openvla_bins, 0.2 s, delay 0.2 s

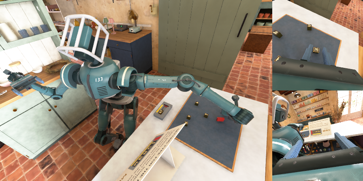R -603 -17 707, 86 31 -41, -51 62 -60, 110. L 578 123 769, 36 0 93, 92 18 -36, 34. Base. Camera 1516, -11 -76 -64

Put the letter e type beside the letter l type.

128 128 128 128 128 128 255 129 132 134 128 128 128 79 128 128 128
